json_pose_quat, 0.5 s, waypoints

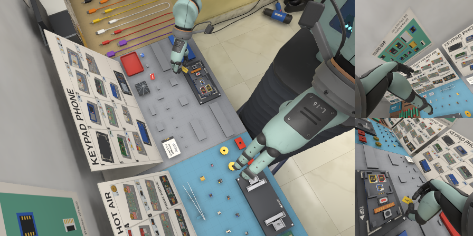R 287 -375 46, -4 17 -98, 97 22 0, 4, tips 15 26 90, 15 50 92, 6 36 60. L 471 -29 463, 0 0 -100, -100 0 0, 81, tips 13 10 103, 18 -89 104, 3 -90 105. Base. Camera 614 -52 799, -23 -25 -94, -71 70 -1
{"right": {"position": [0.287, -0.375, 0.046], "rotation": [0.069, -0.621, -0.779, -0.056], "gripper": 0.004, "thumb": [0.015, 0.026, 0.090], "index": [0.015, 0.050, 0.092], "middle": [0.006, 0.036, 0.060]}, "left": {"position": [0.471, -0.029, 0.463], "rotation": [0.001, 0.707, -0.707, -0.001], "gripper": 0.081, "thumb": [0.013, 0.010, 0.103], "index": [0.018, -0.089, 0.104], "middle": [0.003, -0.090, 0.105]}, "base": [0.000, 0.000, 0.000]}

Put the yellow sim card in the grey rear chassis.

{"right": {"position": [0.272, -0.317, 0.046], "rotation": [0.059, -0.739, -0.668, -0.063], "gripper": 0.003, "thumb": [0.015, 0.027, 0.090], "index": [0.015, 0.049, 0.092]}}
